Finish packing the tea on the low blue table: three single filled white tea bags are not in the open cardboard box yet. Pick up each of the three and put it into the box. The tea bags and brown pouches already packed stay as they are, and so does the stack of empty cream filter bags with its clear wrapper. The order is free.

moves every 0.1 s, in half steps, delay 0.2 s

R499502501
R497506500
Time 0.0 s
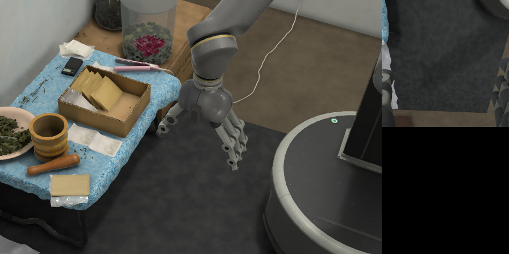C545 R522757494500600500593500463152t500408676i530590678m500590678r470590678e585628537

R497512500e513498495
R499522499e514508497
R499532499e514518497
R497540500e513526495
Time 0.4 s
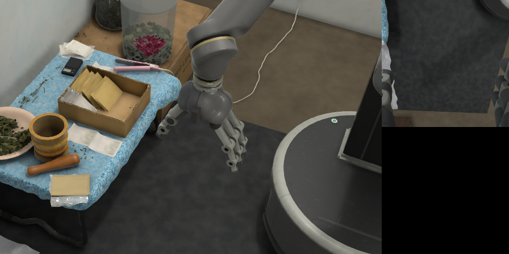C545 R522758494500600500593500463152t500408676i530590678m500590678r470590678e585629537

R499548501e511530497
R500554500e507534495
R499550499e510532495
R497546500e511530497
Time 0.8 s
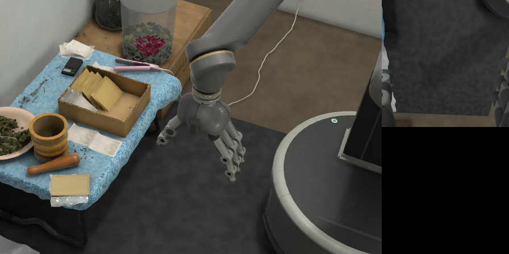C545 R522768494500600500593500463152t500408676i530590678m500590678r470590678e585637537

R499538501e514526497
R499540501e514526497
R499540499e514528497
R499544499e511530497
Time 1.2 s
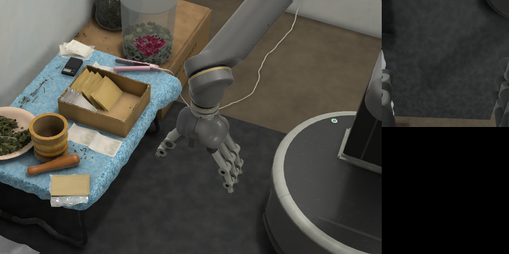C545 R522777494500600500593500463152t500408676i530590678m500590678r470590678e584646537

R499544501e511530497
R499542501e511528497
R497540500e513528495
R497542500e513528495
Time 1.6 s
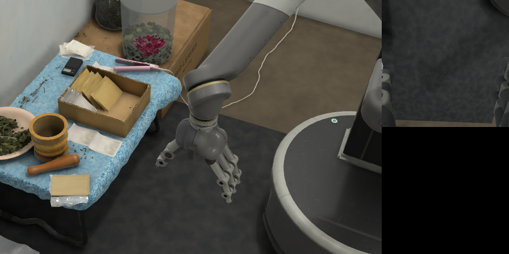C545 R522786494500600500593500463152t500408676i530590678m500590678r470590678e584655537

R500542500e513528498
R500542500e513528498
R499542501e511530497
R497544500e511530497
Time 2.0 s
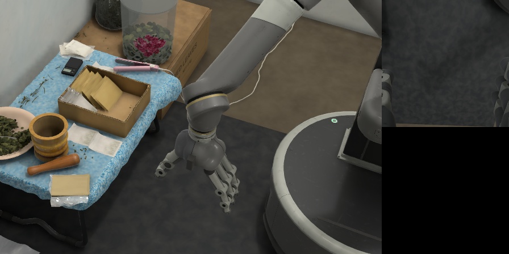C545 R522795494500600500593500463152t500408676i530590678m500590678r470590678e584664537

R497542500e511530497
R500542500e511530497
R500542500e511528497
R499540499e511528497
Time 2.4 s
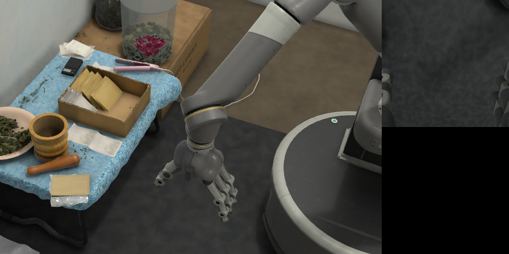C545 R522804494500600500593500463152t500408676i530590678m500590678r470590678e584673537

R499540499e511528497
R499540501e511528497
R499536501e514526497
R500526500e517522499
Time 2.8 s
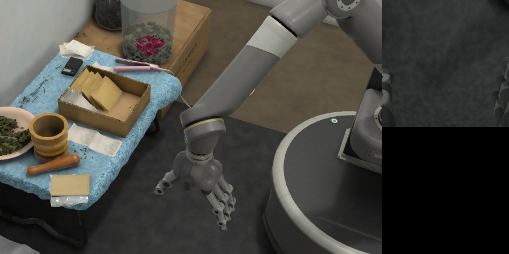C545 R522812494500600500593500463152t500408676i530590678m500590678r470590678e584681537

R500516500e515508498
hold
R497504500
hold
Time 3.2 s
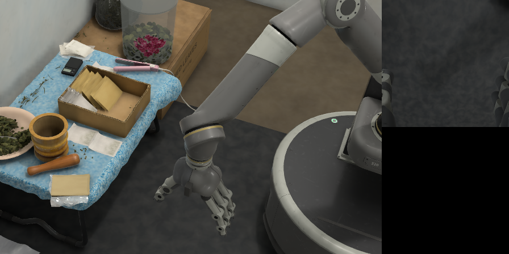C545 R522817494500600500593500463152t500408676i530590678m500590678r470590678e586688537

hold
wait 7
R493484513500508500500t500505500i500494500m500494500r500494500
R486466530501518501500t500512500i500488500m500488500r500488500
R471466558503532506500
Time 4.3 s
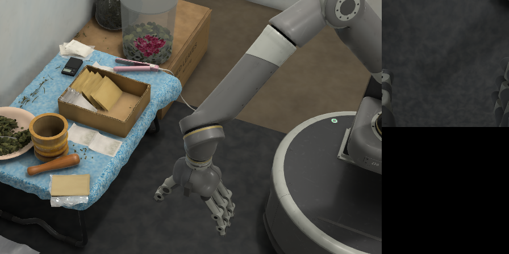C545 R522817494500600500593500463152t500408676i530590678m500590678r470590678e585688537

R461484584503548508500t500510499i500490499m500490499r500490499
R456494595503554511500t500508499i500489499m500489499r500489499
R456500595502554513500t500507500i500489500m500489500r500489500
R456502595502554513500t500506500i500488500m500488500r500488500
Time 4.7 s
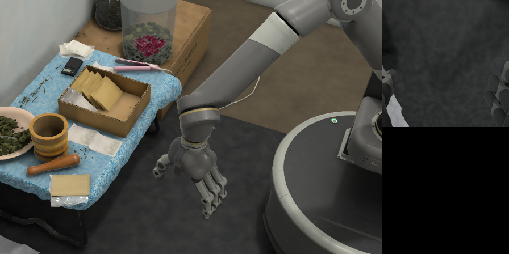C545 R517810506496600502581505441135t500420676i530577678m500577678r470577678e589684539

R456504595499556513500t500507500i500487500m500487500r500487500
R457504594499554513500t500507499i500488500m500488500r500488500
R457504594499554513500t500508499i500488500m500488500r500488500
R457504594498554514500t500509499i500488500m500488500r500488500
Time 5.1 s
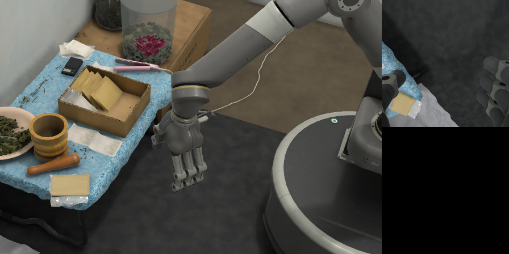C545 R507810527488599506549511413113t500427676i530563678m500563678r470563678e590684543

R456504595498554517500t500510500i500489500m500489500r500489500
R456504595495552517500t500511500i500495500m500495500r500495500
R456502595495552517500t500511500i500496500m500496500r500496500
R456504595495552517500t500511500
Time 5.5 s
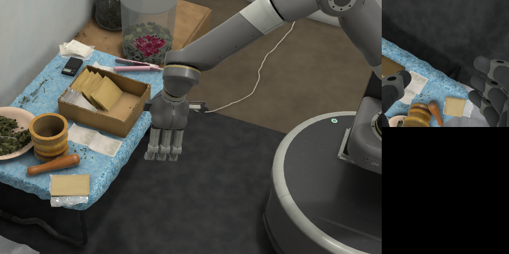C545 R497810548481598510507512401090t500436676i530549678m500549678r470549678e588686546

R456504592492552517500t500510500
R456504595491552519500t500506500i500495500m500495500r500495500
R457504594491552519500t500503500i500499500m500499500r500499500
R457504594489552520500t500506500i500497500m500497500r500497500
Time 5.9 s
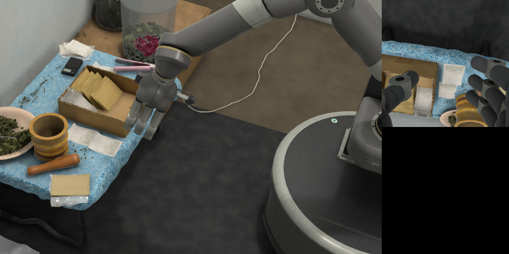C545 R487810569474596514466505406075t500448676i530546678m500546678r470546678e584689550

R456504595488550522500t500502500i500502500m500502500r500502500
R457504594488550522500
R456504595488550522500
R456504592485548522500i500501500m500501500r500501500
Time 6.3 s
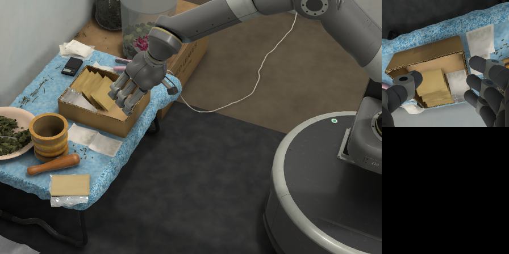C545 R478810590467593518432490427067t500453676i530543678m500543678r470543678e579695555

R457504597484548523500
R456504595484548523500
R456504595484548523500
R454506594483548525500
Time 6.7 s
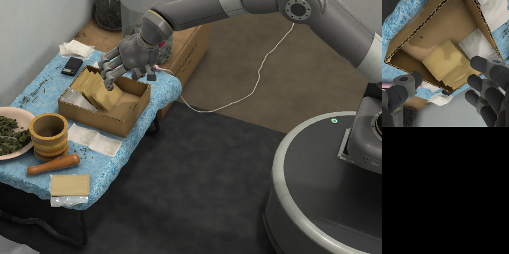C545 R468810611460589522413471460069t500453676i530545678m500545678r470545678e574704562

R453504595481546526500
R453506595480546525500
R456506595480544525500
R458512587480540525500
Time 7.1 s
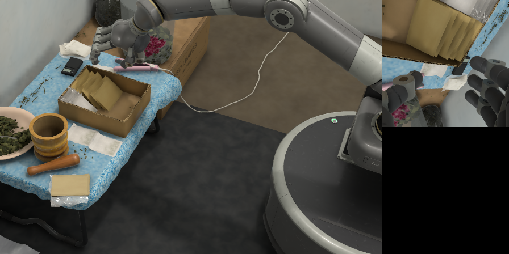C545 R458810632453585526412452498069t500453676i530545678m500545678r470545678e569717571

R462518577484534523500
R470528554489524517500
R481530532495512509500
R488520516499504504500
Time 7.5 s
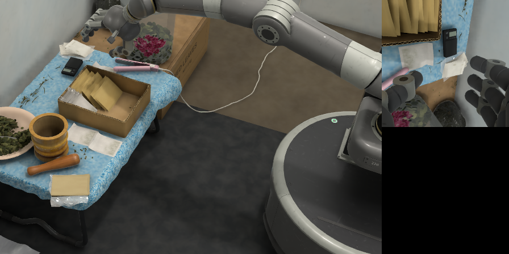C545 R450811651448580529426440532069t500453676i530545678m500545678r470545678e566736581

hold
hold
R493504502500500500500
hold
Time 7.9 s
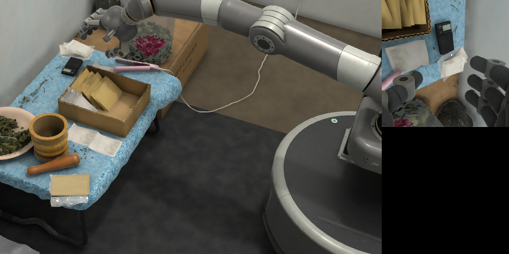C545 R448815655446579530431438538069t500453676i530545678m500545678r470545678e566744584

hold
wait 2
R494506503
R493508505
hold
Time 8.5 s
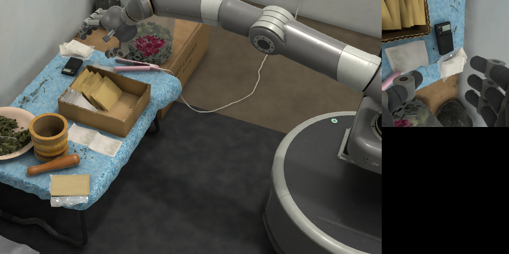C545 R448815655446579530431438538069t500453676i530545678m500545678r470545678e566744583

hold
hold
R492522503
R492542503
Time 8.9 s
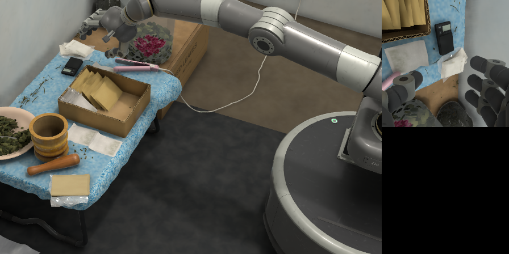C545 R448816655446579530431438538069t500453676i530545678m500545678r470545678e566745584

R492562503
R492566503
R490564505
R492550506
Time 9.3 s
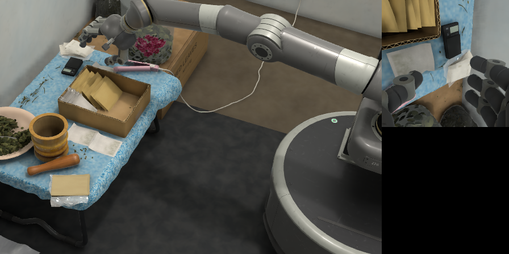C545 R447825655446579530431438538069t500453676i530545678m500545678r470545678e566751584

R493534505
R493522505
hold
hold
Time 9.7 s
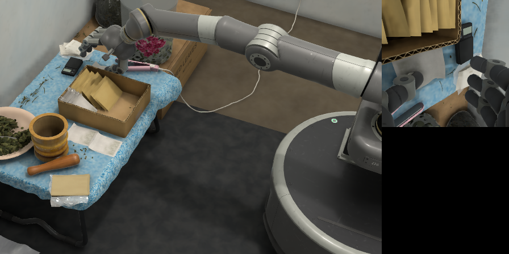C545 R447833655446579530431438538068t500454675i530545678m500545678r470545678e566760585

Rt500496501
hold
R492514503t500495501
R490514496
R490512488t500494501
R496512480t500493501
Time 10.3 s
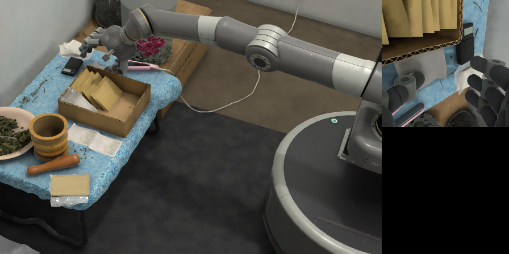C545 R447833655446579530431438538066t500456675i530545678m500545678r470545678e566760585

R509512478
R523512481t500492502
R538512483t500491502
R549512482t500490502
